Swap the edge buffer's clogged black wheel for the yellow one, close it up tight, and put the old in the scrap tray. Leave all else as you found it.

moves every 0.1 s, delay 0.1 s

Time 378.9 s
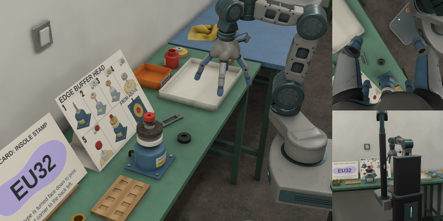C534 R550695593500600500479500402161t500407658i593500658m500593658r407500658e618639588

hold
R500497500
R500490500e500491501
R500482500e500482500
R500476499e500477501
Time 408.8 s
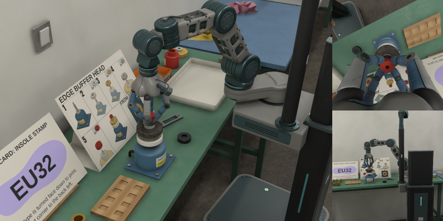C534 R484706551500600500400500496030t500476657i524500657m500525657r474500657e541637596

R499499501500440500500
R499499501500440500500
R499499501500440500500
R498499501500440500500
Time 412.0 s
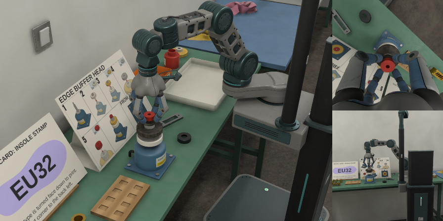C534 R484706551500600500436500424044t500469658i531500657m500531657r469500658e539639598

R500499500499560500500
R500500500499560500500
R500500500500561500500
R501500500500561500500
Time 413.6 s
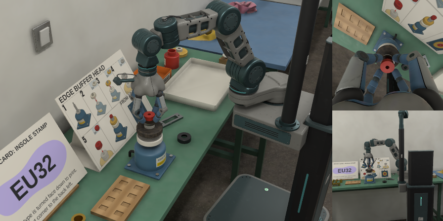C534 R484705551500600500562500578044t500469658i531500657m500531657r469500658e544636591

Rt500506500i495500500m500495500r506500500
hold
R501500500500499500500t500506500i495500500m500495500r506500500
R501500501500498500500t500506499i495500500m500495500r501500499
R500500501500492500500t500501499i495500500m500499500
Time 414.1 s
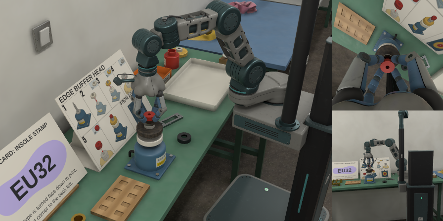C534 R484705551500600500561500579034t500475658i526500658m500527658r474500658e544636591

R500500501500483500500t500505497i494500497m500493497r509500496
R500500501500465500500t500510496i488500494m500486494r517500494
R500500500500449500500t500510496
R500499501500441500500t500511496i487500494m500485493r517500493
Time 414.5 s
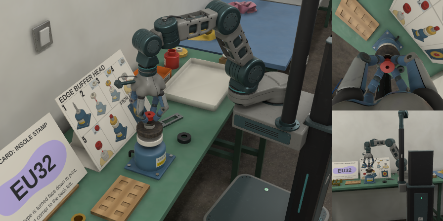C534 R484706551500600500527500596031t500476657i524500657m500525657r474500658e543636592

R500499501500439501500t500511495i485500493m500484492r518500492
R500499501500440500500t500513495i483500492m500482492r520500491
R500499501500440500500
R500499501500439500500
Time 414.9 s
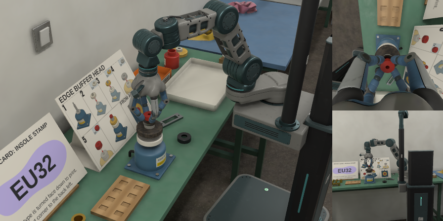C534 R484706551500600500452500588031t500476657i524500657m500525657r475500658e542637593

R500499501499439500500
R499499501500440500500
R499499501500440500500
R499499501500440500500
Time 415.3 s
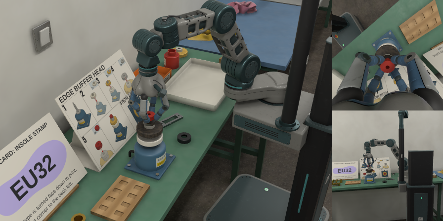C534 R484705551500600500401500517031t500476658i524500657m500525657r475500658e541637596

R499499501500440500500
R499499501500440500500
R499499501500439500500
R499499501499439500500
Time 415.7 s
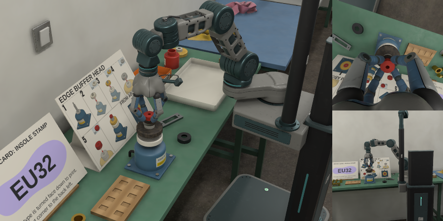C534 R484705551500600500433500426030t500476658i524500657m500525657r475500658e539639598

R499499501499440500500
R499499501500440500500
R499499500500440500500
R499499500500440500500
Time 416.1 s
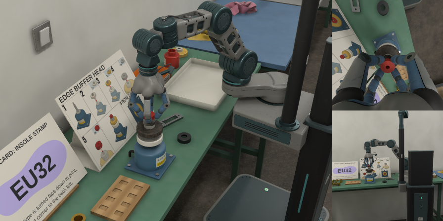C534 R484705552500600500504500400030t500476657i524500657m500525657r475500658e538640599

R499499500500439500500
R499499500500439500500
R499499500499440500500
R499499500499440500500
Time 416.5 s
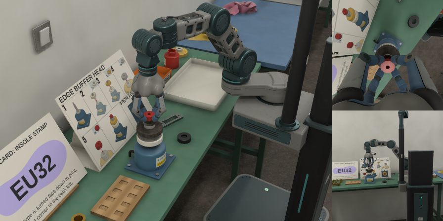C534 R484705552500600500587500450030t500476657i524500657m500525657r475500658e537642600

R500499500500445501500e501502501
R500499500500465501500
R500499500500487500500
Rt500510495i485500493m499484493r516500493
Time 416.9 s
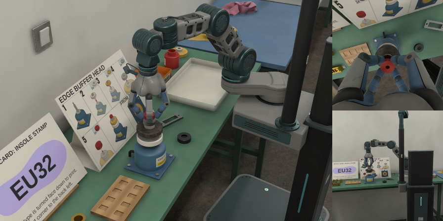C534 R484705551500600500599500512030t500476658i524500657m500525657r475500658e537642601

Rt500509496i487500494m499486494r515500494
Rt500507497i490500495m499489495r512500495
Rt500503499i496500498m500496498r504500498
R500500500500502500500t500499500i501500500m500501500r499500500
R500500500500508500500t500497500i503500500m500503500r497500500
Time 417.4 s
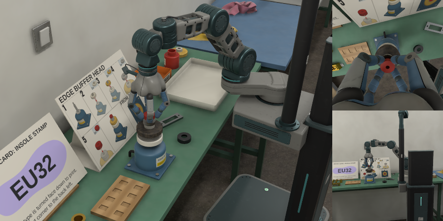C534 R484705551500600500599500512032t500475658i525500657m500526658r474500658e536642601

R500500500500517500500t500495500i505500500m500505500r495500500
R500500500500535500500t500494500i505500500m500505500
R500500501500551500500t500496500i503500500m500502500
R500500501500558500500t500499500
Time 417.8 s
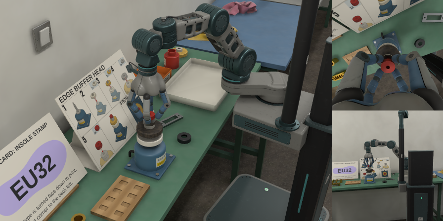C534 R484705551500600500599500484042t500470658i529500657m500531658r470500658e537642601

R501500500500560500500
R500499500500561500500
R500500500500560499500
R500500500500560499500
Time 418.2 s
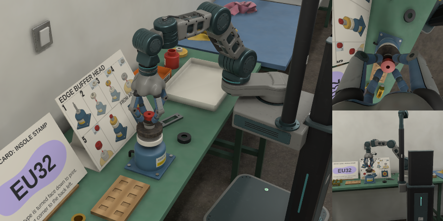C534 R484705551500600500550500414043t500469658i531500657m500531658r469500658e538640600

R500500500500560500500
R501499500500560500500
R500499500500561500500
R500500500500561500500
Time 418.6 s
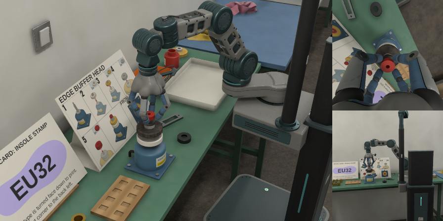C534 R484705551500600500465500406043t500469658i531500657m500531658r469500658e539639598

R500500500500560500500
R500500501500560500500
R500500501500560500500
R500500500500560500500
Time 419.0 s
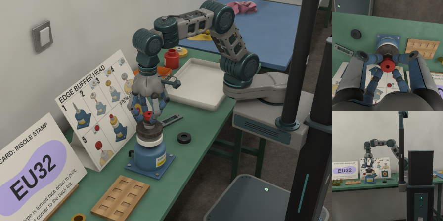C534 R484705552500600500405500469043t500469658i531500657m500531658r469500658e540638597

R500500500500560500500
R500500500500560500500
R500499500500560500500
R501499500500560500500
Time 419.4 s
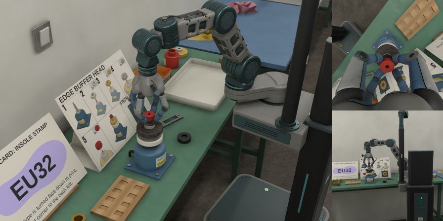C534 R484705551500600500416500555043t500469658i531500657m500531658r469500658e541637595

R501500501500561500500
R500500501500561501500
R500500500500560501500
R500500499500560500500
